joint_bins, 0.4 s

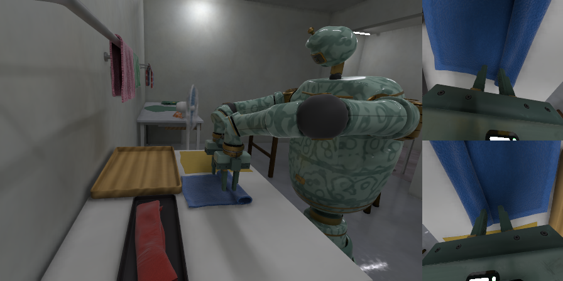R joints 83 26 -82 103 113 -113 22, 467 -80 45, 3 1 -100, 100 0 3, 25. L joints 103 20 -106 100 116 -88 16, 464 54 44, 2 -1 -100, -100 -1 -2, 25. Torso joints 297. Base. Camera 693 702 386, -23 -94 -26, -97 22 6

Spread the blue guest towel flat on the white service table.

134 133 125 147 129 128 142 57 135 132 127 147 124 129 143 57 128 128 128 128
